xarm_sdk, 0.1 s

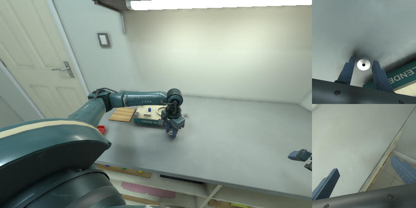R 451 -203 153, 69 -18 -70, -26 -96 -1, 110. L 432 223 17, 1 -1 -100, 26 96 0, 36. Base. Head 39 34. Camera 99 55 439, 65 52 -56, 62 -78 0
right.set_servo_cartesian([450.6, -202.9, 153.4, -178.9, -45.3, -16.0])
right.set_gripper_position(850)
left.set_servo_cartesian([431.6, 223.3, 17.2, -179.8, 0.5, 164.7])
left.set_gripper_position(280)
base.move(0.0, 0.0, 0.0)
head.move(38.6, 33.7)

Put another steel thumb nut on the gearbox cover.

left.set_servo_cartesian([431.7, 223.3, 17.1, -179.8, 0.5, 164.7])
left.set_gripper_position(1)
base.move(-0.1, 0.0, 0.0)
head.move(38.4, 33.7)
